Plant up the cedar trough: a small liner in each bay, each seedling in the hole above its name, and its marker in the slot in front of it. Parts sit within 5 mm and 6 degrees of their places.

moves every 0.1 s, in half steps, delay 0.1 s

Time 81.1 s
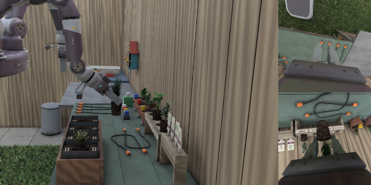C511 R481570569572564527466499594045e424466553 L391559705500600499486501599024e373442675

R444500407498488500500
R444500407
R445500405e493498408 Le500500498
R445500405
R446502408
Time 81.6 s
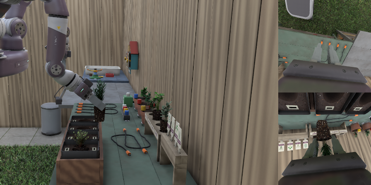C511 R464570543570564530460500592045e421464525 L392559705500600499486501599024e372442675

R449508414500500502500
R454514423
R467522445
R480526469500500500500
R490522486
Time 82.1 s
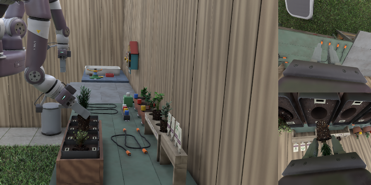C511 R455574526570565531460499592045e416467509 L391559705500600499486500599024e372442675

R497512494
hold
hold
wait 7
R498498502
hold
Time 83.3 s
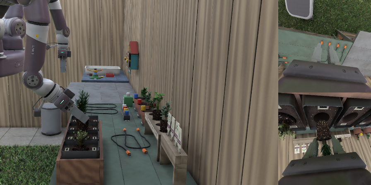C511 R454576525570565530460500592045e416470506 L391559705500600500486500599024e373442675

hold
hold
R496514501
R496532501
R498544502500500498500
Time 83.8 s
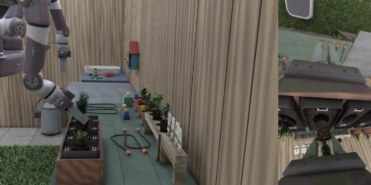C511 R454580526570565531460499592045e417474506 L391559705500600499486500599024e373442675

R498548500
R496546499
R496540499
R498526500
R498514500
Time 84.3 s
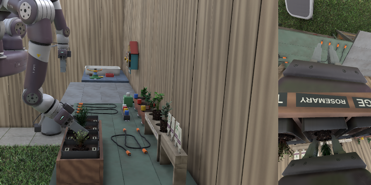C511 R454591526570564531460500592045e419486504 L392559705500600500486500599024e373442675

hold
hold
hold
R498498498500500500510
hold
R498498500
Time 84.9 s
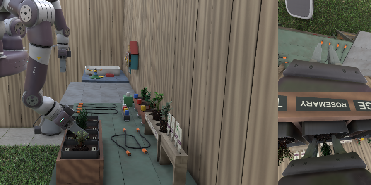C511 R454592526570564531460500592055e419486504 L392559705500600500486500599024e373442675

hold
hold
hold
R489484494
R479468491
R473452490
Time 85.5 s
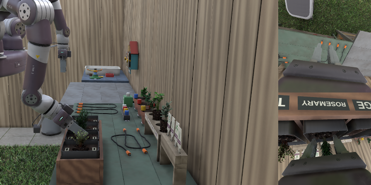C511 R452589525570564530460500592055e418483503 L392559705500600500486500599024e373442675

R473442488500500500505
R483446494
R494454497
R506452503
R515448506502502500500
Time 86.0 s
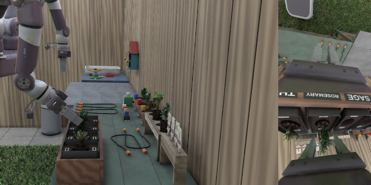C511 R449575524570565530461500592060e413469503 L391559705500600500486500599024e373442675

R521456509500506500500
R525468510500508498500
R533478511500514498500
R539484511500522500500
R556488516500530500500
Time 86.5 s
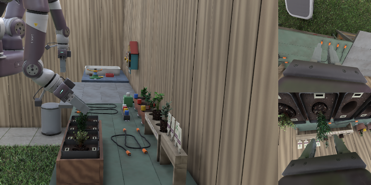C511 R456568526573565524469500595060e414462511 L391559705500600500486500599024e373442675

R572490522500534498500
R587492530500534498500
R594492535500530500500
R598490538500522500500
R599490540500514500500
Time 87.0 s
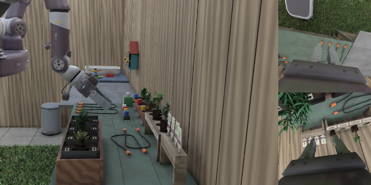C511 R481565534576564501499500600060e422461535 L392559705500600500486500599024e373442675

R599492540500504498500
R599494540500496498500
R602502536500492500500
R601514532500492500500
R594530521
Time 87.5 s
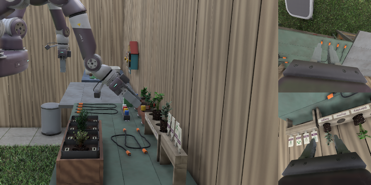C511 R507566544577564502498500600060e428466542 L391559705500600500486500599024e372442675

R583540514500496500500
R562538507
R540530500
R521518497
R509510495
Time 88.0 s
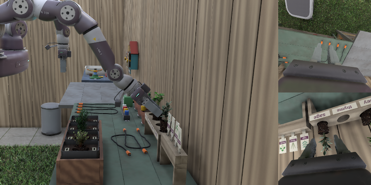C511 R525575547576565503496500600060e436484544 L392559705500600500486500599024e372442675

hold
hold
hold
R498500498
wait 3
R506506499
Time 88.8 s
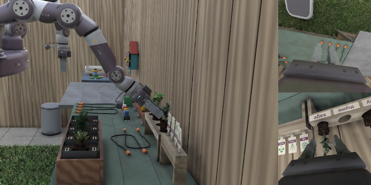C511 R525576547576564503496500600060e437485544 L391559705500600499486500599024e372442675

R514516500
R522522499
R526522500500500498500
R522520499
R518514501
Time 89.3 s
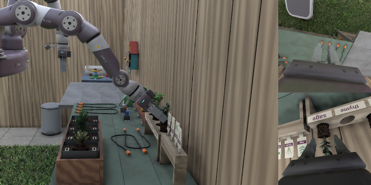C511 R531581547577564503496500600060e439495544 L392559705500600499486500599024e372442675

R510508499
R506504499
hold
hold
hold
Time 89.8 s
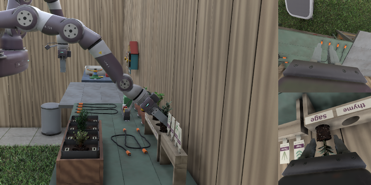C511 R534584547577564503496500600060e439498544 L391559705500600499486500599024e372442675

R498498498500500500497
hold
R498498500500500500497
hold
R498496498500500500497
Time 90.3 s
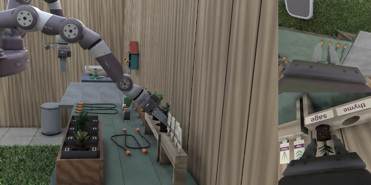C511 R534584547577564503496500600054e439498544 L391559705500600499486500599024e372442675

hold
R498498498500500500497
hold
R498498500500500500497
hold
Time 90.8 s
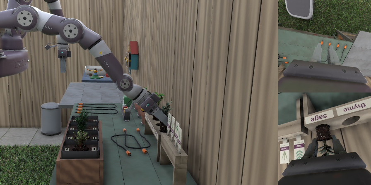C511 R534584547577564503496500600048e439498544 L391559705500600499486500599024e372442675

hold
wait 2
R498498498500500498497
R498498498500500498509
R496498497500500500497
R496498499500500500509
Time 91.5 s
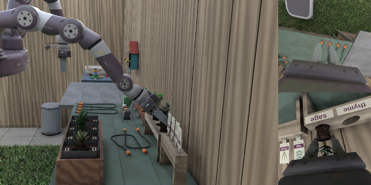C511 R534584547577564503496500600044e439499544 L391559705500600499486500599024e372442675

hold
hold
R498498498
hold
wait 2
R498482500
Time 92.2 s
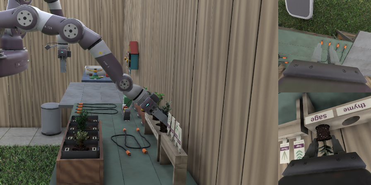C511 R534584547577564503496500600045e439498544 L391559705500600499486500599024e372442675

R496464499
R488454498
R474456496
R448466495
R424480495
